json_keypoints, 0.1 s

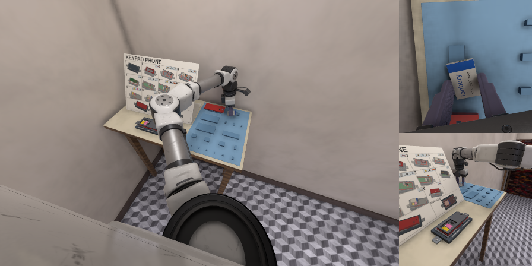R 862 2 18, 3 -21 -98, -99 -12 0, 33. Camera 244 20 530, 62 17 -77, 27 -96 0
{"arm": {"points": [858.2, 27.0, 135.7, 888.0, 5.2, 18.5, 835.2, -1.1, 18.3]}}

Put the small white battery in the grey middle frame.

{"arm": {"points": [857.5, 28.9, 143.7, 885.2, 6.8, 26.5, 836.9, 1.1, 26.3]}}
